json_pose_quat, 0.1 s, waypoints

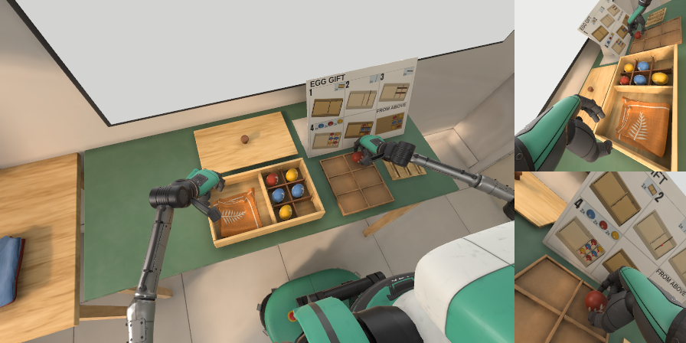R 546 -224 35, 6 0 -100, 100 1 6, 24, tips 15 19 124, 15 72 126, 6 44 74, -10 40 66, -21 39 59. L 481 338 172, 0 0 -100, -72 70 1, 42, tips 15 -18 124, 24 -75 125, 7 -75 125, -10 -40 66, -21 -39 60. Base. Camera 157 303 909, 44 -14 -89, -28 -96 1
{"right": {"position": [0.546, -0.224, 0.035], "rotation": [0.021, 0.704, 0.710, 0.022], "gripper": 0.024, "thumb": [0.015, 0.019, 0.124], "index": [0.015, 0.072, 0.126], "middle": [0.006, 0.044, 0.074], "ring": [-0.010, 0.040, 0.066], "little": [-0.021, 0.039, 0.059]}, "left": {"position": [0.481, 0.338, 0.172], "rotation": [0.000, 0.390, -0.921, -0.003], "gripper": 0.042, "thumb": [0.015, -0.018, 0.124], "index": [0.024, -0.075, 0.125], "middle": [0.007, -0.075, 0.125], "ring": [-0.010, -0.040, 0.066], "little": [-0.021, -0.039, 0.060]}, "base": [0.000, 0.000, 0.000]}

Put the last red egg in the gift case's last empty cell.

{"right": {"rotation": [0.021, 0.701, 0.713, 0.024], "gripper": 0.008, "thumb": [0.016, 0.027, 0.123], "index": [0.016, 0.063, 0.123], "middle": [0.006, 0.044, 0.072], "ring": [-0.010, 0.040, 0.064], "little": [-0.021, 0.039, 0.058]}, "left": {"index": [0.024, -0.074, 0.125], "little": [-0.021, -0.039, 0.059]}, "base": [0.000, 0.000, -0.001]}
